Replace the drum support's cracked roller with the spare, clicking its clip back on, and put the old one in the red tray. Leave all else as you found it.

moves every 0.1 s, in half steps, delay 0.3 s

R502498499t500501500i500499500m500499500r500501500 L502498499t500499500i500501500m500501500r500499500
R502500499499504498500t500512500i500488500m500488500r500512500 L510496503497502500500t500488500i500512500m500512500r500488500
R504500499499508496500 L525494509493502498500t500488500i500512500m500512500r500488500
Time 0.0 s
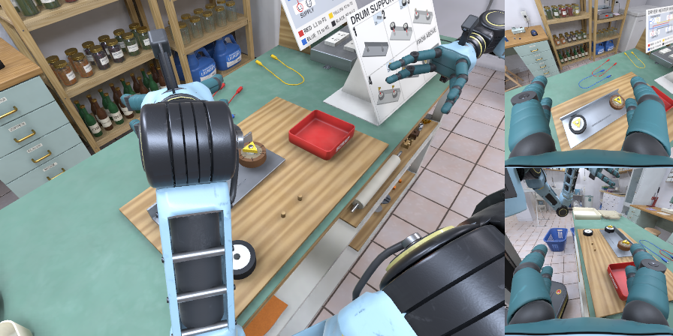C547 R582589386419520444442492581111t519434631i519566631m481566631r481434631e679588361 L471560343471539587595502531112t519566631i519434631m481434631r481566631e489605257

R508502501498516491500t500511499i500489499m500489499r500511499 L553490520482506493500t500489500i500511500m500511500r500489500
R514502505496526485500t500511499i500490499m500490499r500510499 L584486534474510489500t500489500i500511500m500511500r500489500
R518506507493534480500t500504501i500495501m500495501r500505501 L605488545466514488500t500489500i500511500m500511500r500489500e419390562
R519508508491538479500t500517500i500474500m500474500r500526500 L617496554462516486500t500489500i500511500m500511500r500489500e425374573
R519508508493540478500t500506501i500491501m500491501r500509501 L618508558460516488500t500489500i500511500m500511500r500489500e443376584
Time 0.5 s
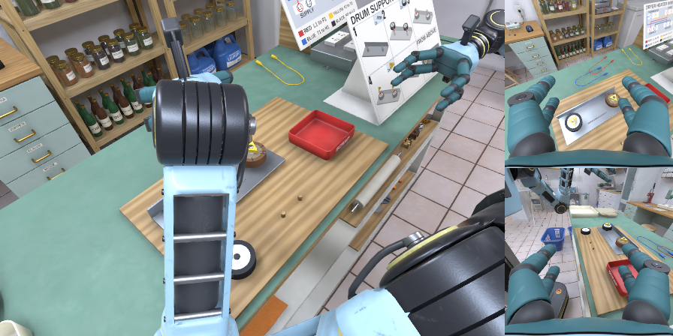C547 R583589387416523451449496586086t519449631i519552631m481552631r481448631e683586360 L478559347475547585596502527087t519551631i519448631m481448631r481552631e481597260

R517508509493540478500t500519498i500472497m500472497r500528497 L615520561462516486500t500496500i500510500m500510500r500490500e470402599
R517508509492542476500t500494500i500509499m500509499r500491499 L613530562464518490500t500496500i500504500m500504500r500496500e493428606
R517508509492542476500i500511499m500511499r500489499 L614540566467520490500t500497500i500504500m500504500r500496500e510448608
R517508509493542478500t500489500 L611550569471520492500t500494499i500507499m500507499r500493499e526470606
R517508509493540478500 L606560570475518494500t500483496i500526494m500526494r500474494e536480599
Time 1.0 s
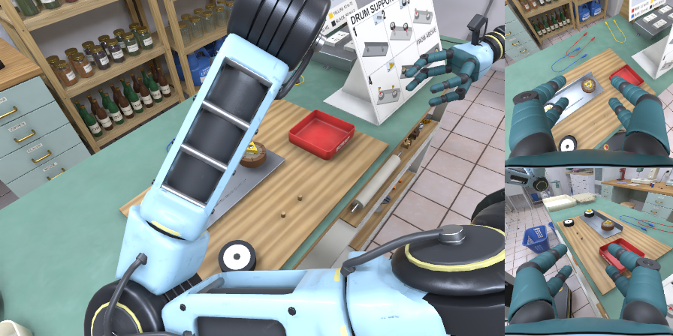C547 R587592390410536475476508597048t519466631i519530632m481530632r481470632e695576354 L503562359488570570599499517060t519538631i519462632m481462632r481538632e471574279

R517508509493540478500 L601566569476518495500t500493499i500511498m500511498r500489498e537488588
R516508511493540478500 L597574567479518496500t500505501i500494501m500494501r500506501e545498582
R515508509492542476500 L592580568480518497500e551512577
R515508509492542476500 L590584567484516499500e558522572
R515506509492542476500 L586590565486516501500t500502500e563528565
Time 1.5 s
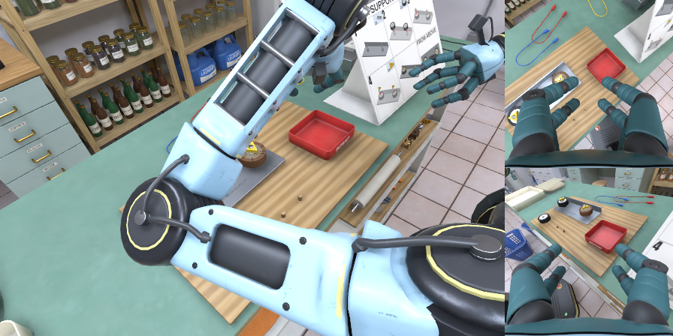C547 R590594393413549497505515599074t519455631i519545631m481545631r481455631e700564350 L523573373498582557600498506032t519526630i519478629m481478629r481522629e476570297

R515506509493540478500 L581594566487514503500
R513508510493540478500 L576596563488514501500
R513508510493542478500 L572596561490512503500
R513508510492542476500 L560584552492512503500
R513506510492544476500 L546564537
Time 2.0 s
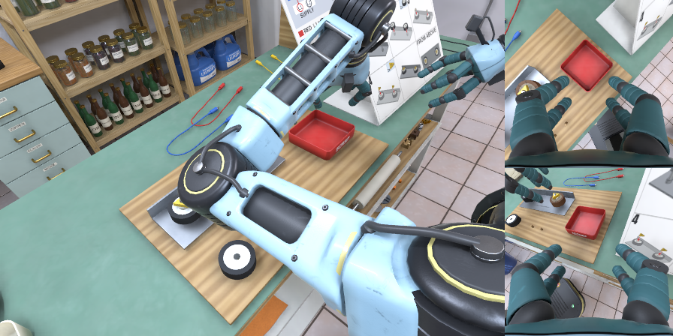C547 R593596395425564518537517592074t519455631i519545631m481545631r481455631e702559349 L541592387503589545600499496054t519535631i519465631m481465631r481535631e488573312

R511508511492544476500 L530540522498506501500
R511508511493542478500 L515520509
R511508511492542476500
R511508511492542476500
R510508510492542476500
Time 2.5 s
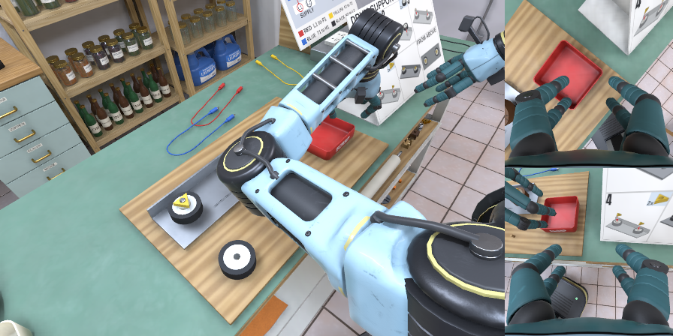C547 R597599399445576534565513575074t519455631i519545631m481545631r481455631e699565353 L551607396504592540599500490054t519535631i519465631m481465631r481535631e499576320

R510510510492540476500
R509508508494534479500
R506506505495526484500
R503502500497516490500
R502502499
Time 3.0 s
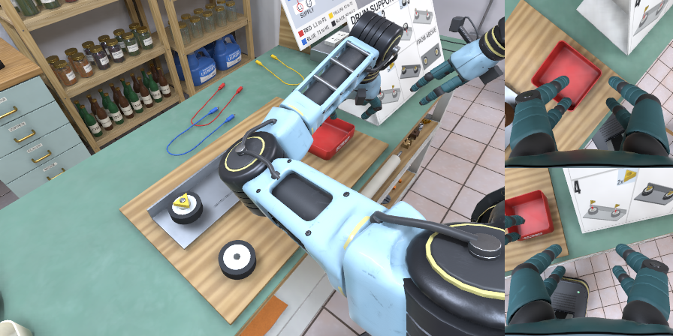C547 R600601402472586542587504549074t519454631i519545631m481545631r481455631e687576362 L552607397504592540599500489054t519535631i519465631m481465631r481535631e499577320

R500500497
R500500497500500497500
hold
hold
hold
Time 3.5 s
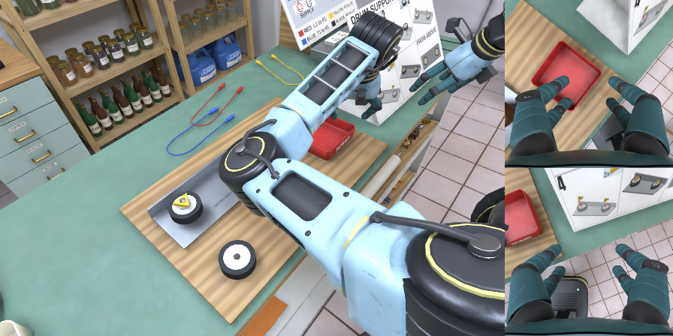C547 R601602403479588543590501543074t519454631i519545631m481545631r481455631e683577364 L552607397504592540599500489054t519535631i519465631m481465631r481535631e499577320

hold
R499498496
L499498496
R499498496
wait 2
B501500501
B504500510
B509501525
B515502541
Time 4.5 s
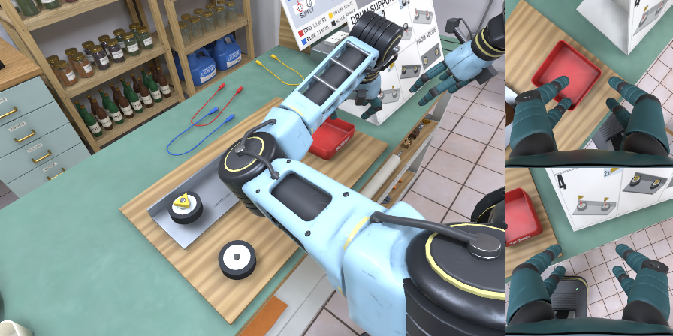C547 R601602402480588543590500543074t519454631i519545631m481545631r481455631e683577365 L551607397504592540599500489054t519535631i519465631m481465631r481535631e499577320

B520503554
B523504563
B524505567
B524505567
B523504562
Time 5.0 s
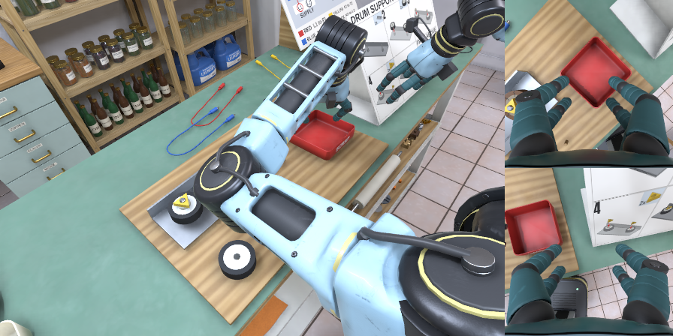C547 R575602409473588539582500557074t519454631i519545631m481545631r481455631e662577385 L527607395497592540600500506054t519535631i519465631m481465631r481535631e488577311

B519503553
B514502540
B509501525
hold
hold
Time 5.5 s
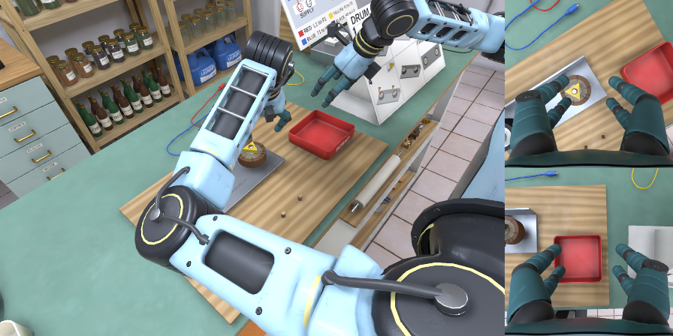C547 R541602410466588533569500572074t519454631i519545631m481545631r481455631e634577403 L497607387490592539597500526054t519535631i519465631m481465631r481535631e477577298

hold
hold
hold
hold
L500498497
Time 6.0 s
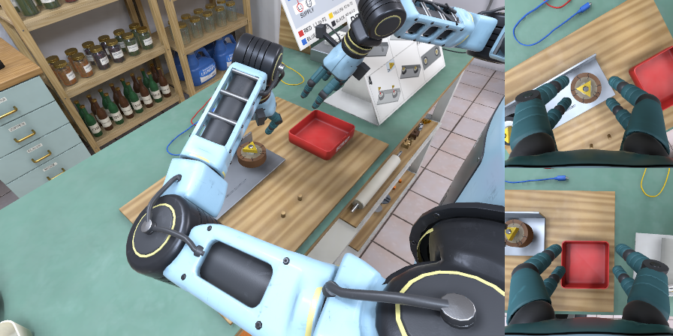C547 R537602410465588532567500574074t519454631i519545631m481545631r481455631e628577406 L494607385488591539596500528054t519535631i519465631m481465631r481535631e475577295

hold
hold
hold
hold
hold
hold
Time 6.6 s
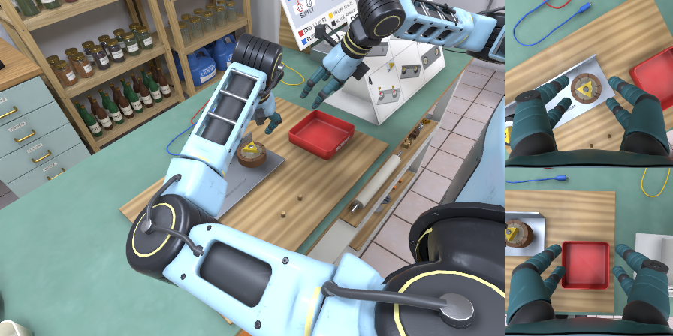C547 R537602410465588532567500574074t519454631i519545631m481545631r481455631e627577406 L494607385488592539596500528054t519535631i519465631m481465631r481535631e475577295

L500504497496500498500t500488500i500512500m500512500r500488500
L500510497488500497500
L500520500477500493500t500488500i500512500m500512500r500488500
L500530500467500490500t500495499i500508498m500508498r500492498
L501534502461500489500t500485495i500524491m500524491r500476491
L502536499461500489500t500494498i500510497m500510497r500490497
L502536499467500490500t500485494i500523490m500523490r500477490
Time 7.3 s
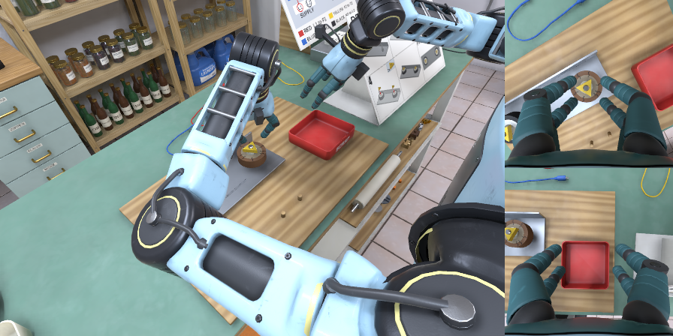C547 R537602410465588532567500574074t519454631i519545631m481545631r481455631e627577406 L494610385492596528596500528028t519522631i519477631m481477631r481523631e478576299

L502534496477500493500t500506503i500491504m500491504r500509504
L500532497486500495500i500488505m500488505r500512505
L500530497
L500522497
hold
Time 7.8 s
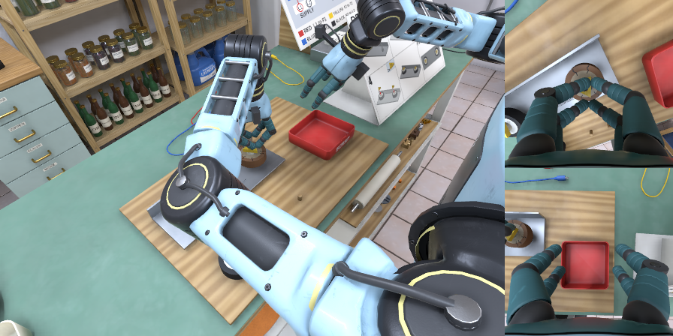C547 R537602410465588532567500574074t519454631i519545631m481545631r481455631e627577406 L494618385498600506596500528012t519516630i519488629m481487629r481513629e484574307

hold
hold
hold
Lt500495500i500505500m500505500r500495500
hold
Lt500495500i500505500m500505500r500495500
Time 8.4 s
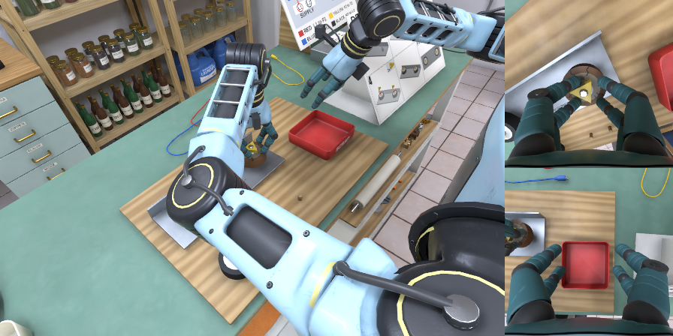C547 R537602410465588532567500574074t519454631i519545631m481545631r481455631e627577406 L494621385499600505596500528023t519519631i519481631m481481631r481519631e485575307

Lt500495500i500505500m500505500r500495500
Lt500495500i500505500m500505500r500495500
Lt500495500i500505500m500505500r500495500
Lt500495500i500501500m500505500r500495500
Lt500499500m500505500r500495500
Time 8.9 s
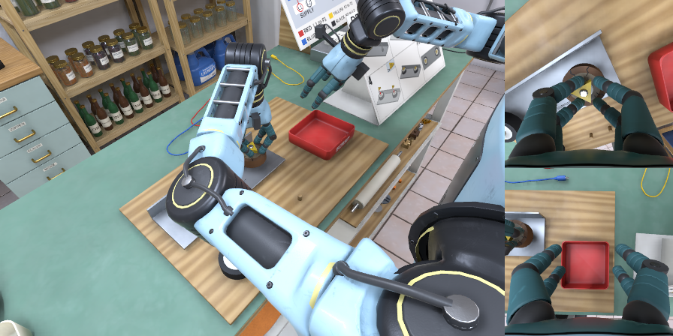C547 R537602410465588532567500574074t519454631i519545631m481545631r481455631e627577406 L494621385499600505596500528010t519513631i519487631m481487631r481513631e485575307

Lm500506500r500499500
Lt500493497i500512495m500509496r500491496
Lt500488494i500520491m500515491r500483491
Lt500487494i500520491m500516491r500481490
hold
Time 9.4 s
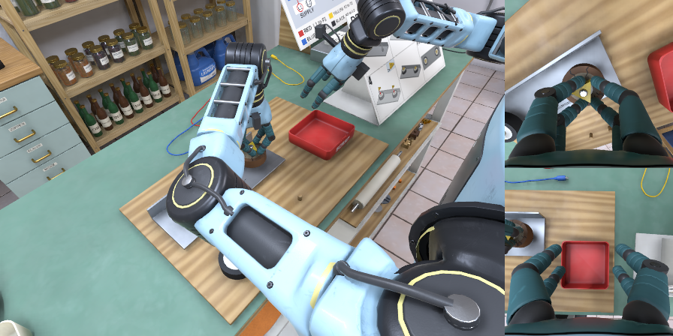C547 R537602410465588532567500574074t519454631i519545631m481545631r481455631e627577406 L494621385499600505596500528006t519510632i519487632m481492632r481510632e485575307

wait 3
L499496496
hold
hold
L499492496t500486493i500521489m500518490r500479488
L499486496t500484492i500523487m500520488r500477486
L499478496i500524486m500521487r500476485
